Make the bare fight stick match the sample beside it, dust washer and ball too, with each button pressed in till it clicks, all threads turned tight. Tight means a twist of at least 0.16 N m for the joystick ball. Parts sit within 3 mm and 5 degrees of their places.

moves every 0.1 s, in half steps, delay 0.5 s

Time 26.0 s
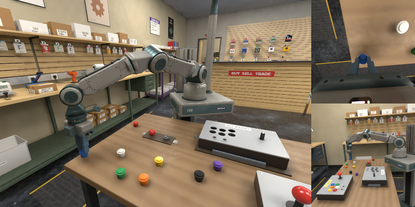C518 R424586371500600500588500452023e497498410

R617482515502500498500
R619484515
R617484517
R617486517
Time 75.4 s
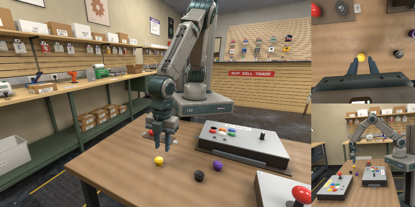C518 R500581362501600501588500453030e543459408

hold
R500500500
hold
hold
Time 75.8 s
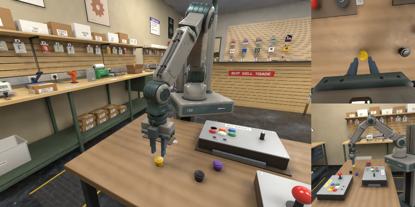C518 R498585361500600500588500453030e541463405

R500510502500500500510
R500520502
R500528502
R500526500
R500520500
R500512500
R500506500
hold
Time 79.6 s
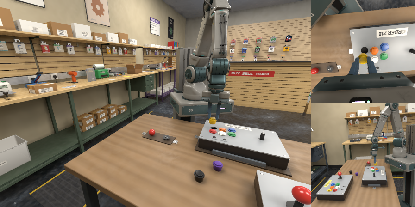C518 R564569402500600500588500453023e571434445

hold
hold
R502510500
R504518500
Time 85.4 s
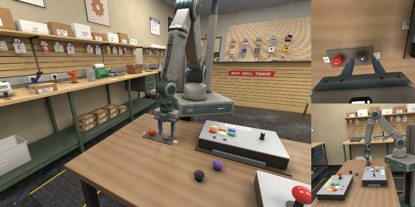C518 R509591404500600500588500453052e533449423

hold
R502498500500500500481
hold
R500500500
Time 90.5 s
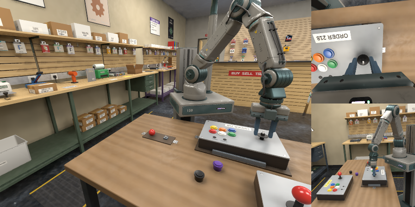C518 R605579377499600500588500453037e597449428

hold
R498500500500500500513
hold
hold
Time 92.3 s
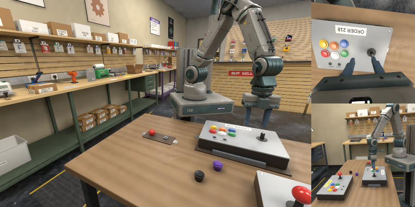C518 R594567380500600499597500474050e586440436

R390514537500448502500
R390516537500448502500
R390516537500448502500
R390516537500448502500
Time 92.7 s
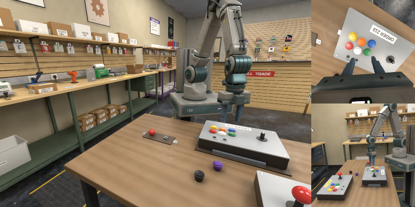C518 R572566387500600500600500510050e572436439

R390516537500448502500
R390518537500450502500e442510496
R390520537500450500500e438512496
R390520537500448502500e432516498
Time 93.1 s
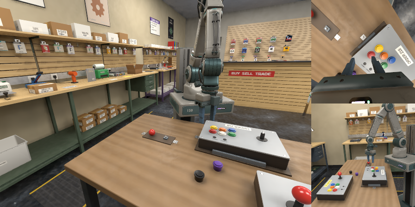C518 R550569394500600500590500544050e561435440

R390522537500448502500
R394522536500450502500
R402524534500452502500
R414524529500458502500
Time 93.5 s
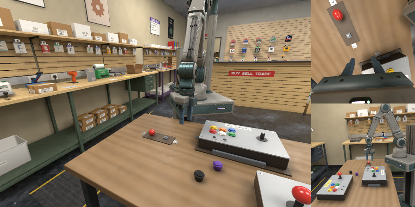C518 R528572401500600500569500573050e549436439

R429524524500466500500
R451522517500476500500
R475522510500486500500
R492518502500494502500
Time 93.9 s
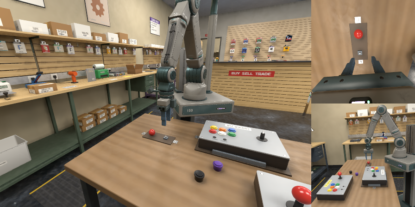C518 R507576408500600500540500592050e534440439

R500510500
hold
R500500500500500500500
hold
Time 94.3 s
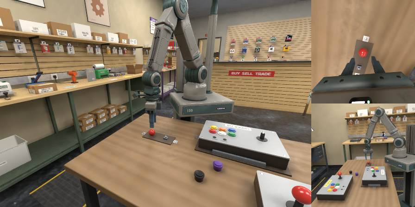C518 R492581413501600500516500599050e521444441

hold
R500510500
R502522500
R502534500
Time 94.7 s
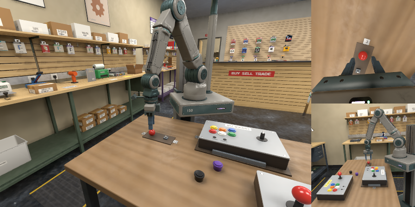C518 R491583413500600500513500599050e519446440

R500538500
R500536500
R500528500
R500518500
R500512500
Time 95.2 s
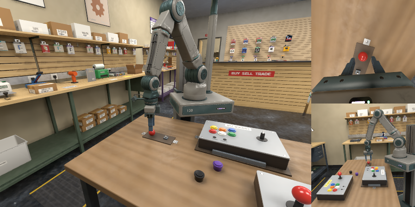C518 R491586413500600500513500599050e518447439

hold
hold
hold
R500500500500500500478
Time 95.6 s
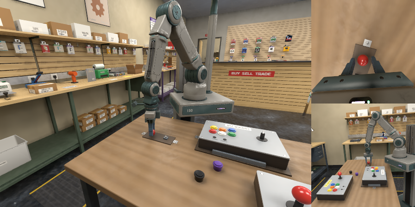C518 R491593413500600500513500599050e514451435

hold
hold
hold
R500492500500500500494
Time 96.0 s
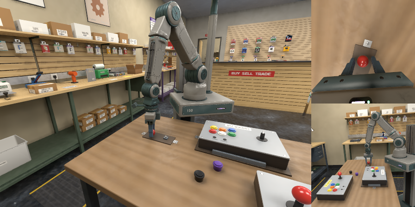C518 R491594413500600500513500599050e513453434

R502480500500498500500
R516468495500490500500
R539460488500476500500
R567458476500460500500
R592460468500448500500
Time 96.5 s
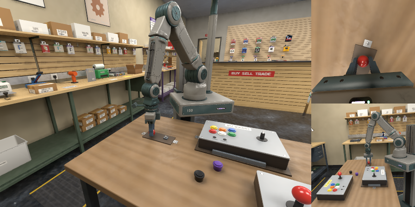C518 R491594413500600500513500599033e513453434

R606464464500442500500
R612466461500440500500
R612468463502440500500e568474500
R612470463502438500500e564478500
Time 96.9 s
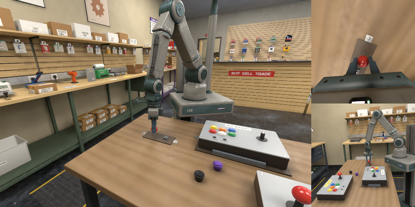C518 R496587412500600500502500600033e517448437

R614472461500440500500e556482503
R612472461500440498500e548486503
R612472463500440498500
R614474463500440498500
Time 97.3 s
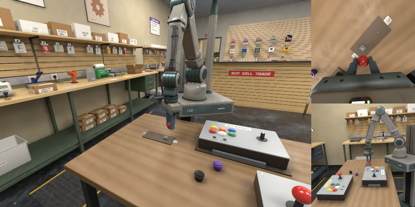C518 R517580405500600500463500593033e530442438

R614474461500440500500
R614474461500440500500
R614476461500440498500
R612476463500440498500
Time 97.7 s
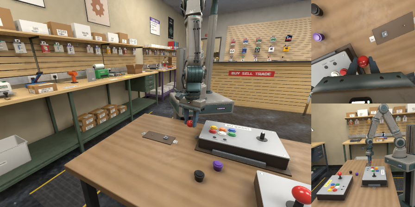C518 R539574398500600500428499569033e543438438

R612478463500440498500
R614478463500440500500
R612480463500442500500
R604482464500446498500
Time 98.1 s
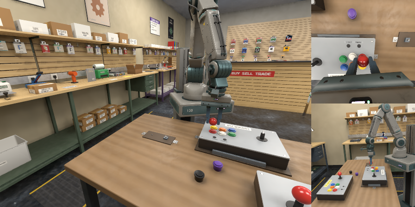C518 R562569390499600500406499533033e551437438

R590490468500452498500
R577496475500460500500
R555504483500470500500
R531512490500484500500
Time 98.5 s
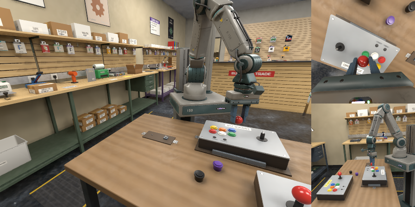C518 R585565383499600500400499491033e556438433

R510516495500492498500
R502510498
hold
hold
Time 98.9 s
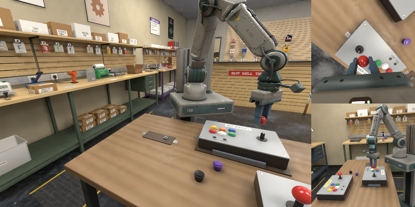C518 R602563377499600500408500460033e560443426

hold
hold
R500504500
R500510500
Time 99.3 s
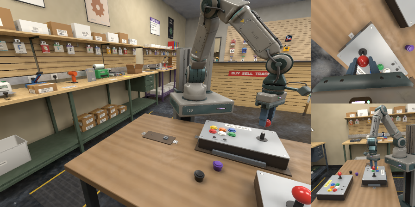C518 R605565377500600500411500455033e561445422

R502520500
R502524500
R502520500
R500512500
R500508500
R500510500
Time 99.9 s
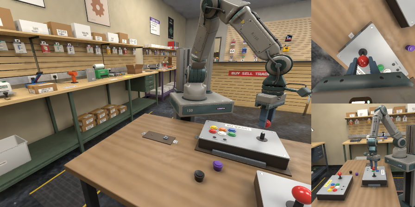C518 R605567377500600500411500455033e561445421

R500512500
R498512500
hold
hold
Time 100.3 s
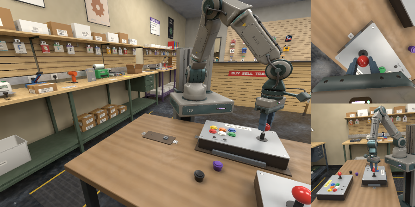C518 R605570377500600500411500455033e562447419

R500502500500534500500
R500502500500568500500
R500504500500598500500
R500504500500612500500e543490517
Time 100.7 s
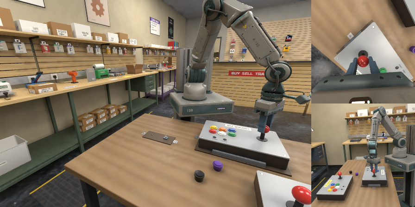C518 R605572377500600500411500455033e563448418

R500504500500620500500
R500504500502620500500
R500504500502620500500
R500504500502622500500
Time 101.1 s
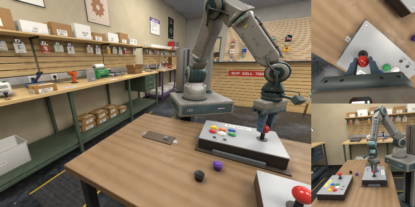C518 R605572377500600500401500483033e565447419

R500504500500622500500
R500504500500622500500
R500504500502622500500
R500504500502622500500
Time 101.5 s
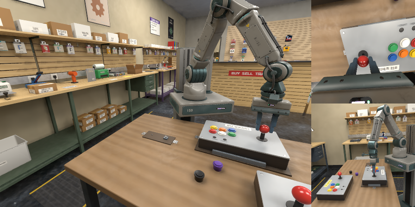C518 R605572377500600500420500560033e572446422

R502504500502620500500e541502516
R502504500500620500500
R502504500500622500500
R502504500500622498500
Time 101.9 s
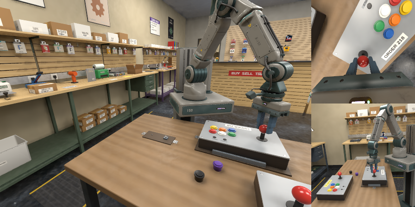C518 R605572377500600500491500600033e579445425

R502504500502622498500
R502504500502620498500
R502504500502620500500
R502504500500622500500
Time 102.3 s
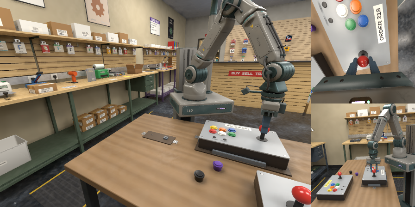C518 R605572377500600500568500574033e586445429

R502504500500622498500e545512515
R502504500500616498500
R502504500500590500500
R502504500500562500500
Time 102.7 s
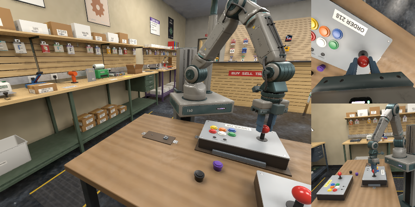C518 R605572377500600500600500499033e593446431

R502504500500544498500
R502504500500542498500
R502504500500540500500
R502504500500546500500
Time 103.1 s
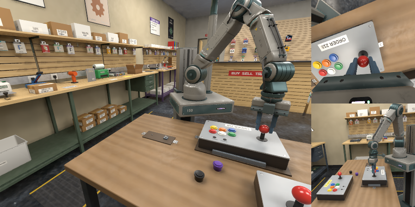C518 R605572377500600500569500427033e601448435

R502504500502572500500
R502504500502600498500
R502504500500616498500
R502504500500620500500
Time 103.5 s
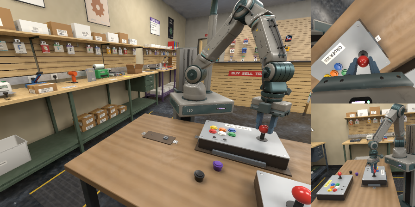C518 R605572377500600500542500409033e605449436

R502504500502622500500e553530517
R502504500502618500500
R502504500500602500500
R502504500500580500500
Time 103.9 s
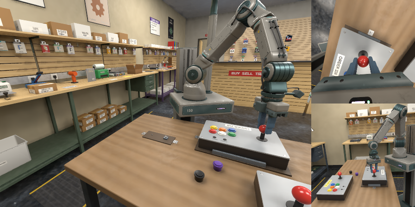C518 R605572377500600500489500401033e609451438

R502504500500548498500
hold
hold
hold
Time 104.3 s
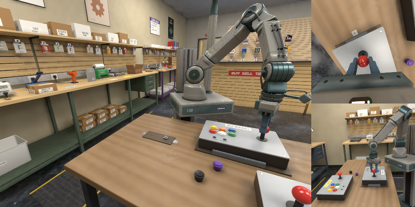C518 R605572377500600500420500440033e618456441

R500500500500500500500
hold
hold
hold
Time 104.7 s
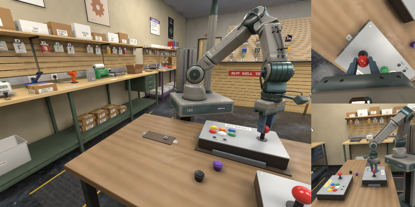C518 R605572376500600500406500465033e622458443

R500500500500500500510
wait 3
R500500500500488500500
R502502500502458500500
R502504500500426500500
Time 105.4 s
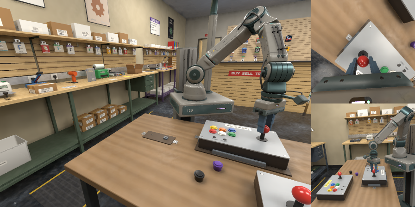C518 R605572376500600500406500465043e622458443

R500502500500400500500
R498500500500386500500
R498498500500380500500
R500500500498380500500
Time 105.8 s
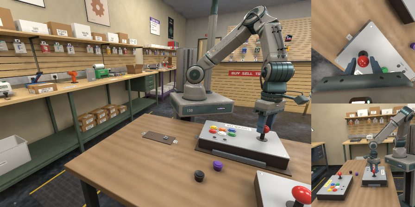C518 R605572377500600500409500459043e622458443

R500500500498380500500
R500500500500382500500
R500498500500382500500
R500498500500380500500
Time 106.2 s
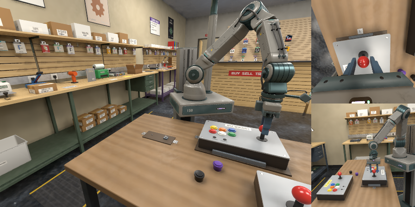C518 R605573377500600500456500410043e615454440

R498500500500380500500e465490486
R498500500500380500500
R500500500498380500500
R500498500498380500500
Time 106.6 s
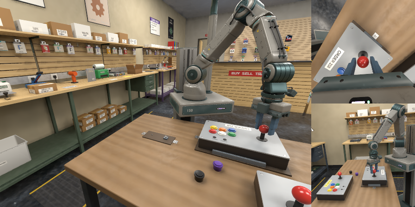C518 R605573377500600500537500407043e606449436

R500500500500382500500
R500500500500382502500
R500500500500382500500
R500500500500380500500
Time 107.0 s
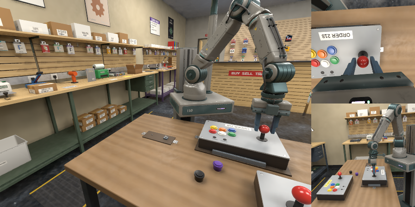C518 R605573377500600500594500466043e598447433

R498500500498380500500
R498500500498380500500
R500498500500380500500
R500500500500382500500
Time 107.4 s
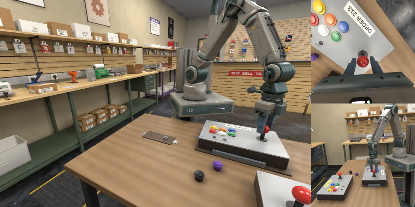C518 R605573377500600500589500546043e591446430

R500500500500382500500e473502488
R498500500498380500500
R500500500498380500500
R498500500500380500500
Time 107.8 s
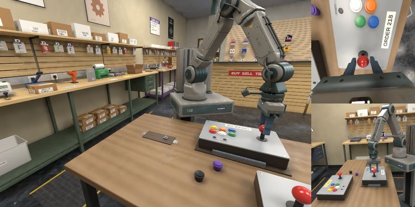C518 R605573377500600500525500597043e583445427

R500500500500382502500
R500500500500382500500
R500500500500380500500
R498500500500386500500
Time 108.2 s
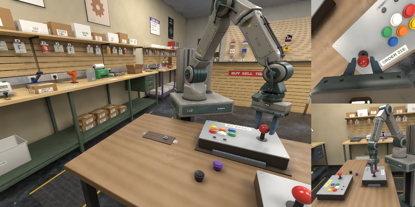C518 R605573377500600500445500584043e577445424

R500500500498404500500
R500500500500432500500
R500500500500464500500
hold
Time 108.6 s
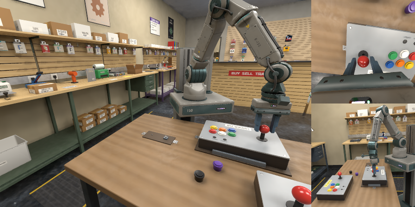C518 R605573377500600501401500516043e570447420

hold
hold
R500500500500500500487
hold
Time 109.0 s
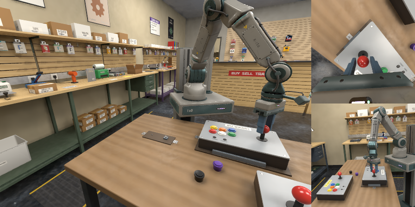C518 R605573376499600500410500457043e563448417

hold
hold
R500500500500500498495
hold
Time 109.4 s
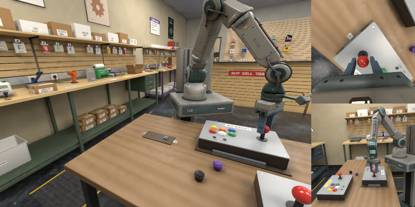C518 R605573376500600500411500455042e563449417

hold
R500500500500534500500
R500500500500568500500
R500500500502598500500
R500500500502610500500e539488518
R500500500500618500500
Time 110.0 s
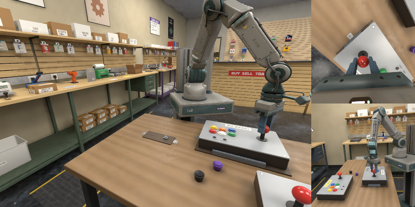C518 R605573377500600500411500455033e563449417

R500500500500620500500
R500500500500620498500
R500500500500614500500
R500500500500588500500
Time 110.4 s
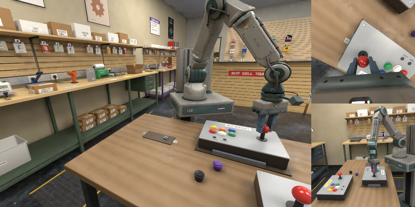C518 R605573377500600500400500493033e566447419

R500500500500560500500
R502500500500544500500
R502500500500540500500
R502500500500538500500
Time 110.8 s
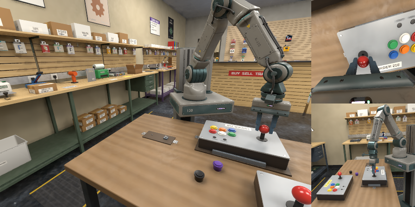C518 R605573377500600500428500569033e574446422

R502500500500544500500
R502500500500570498500
R502500500500598498500
R502500500500616500500
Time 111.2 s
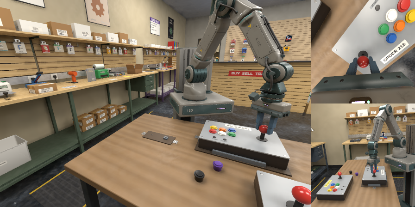C518 R605573377500600500469500595033e578445424

R502500500502614500500
R502500500500588500500e531502512
R502500500500560498500
R502500500500544498500
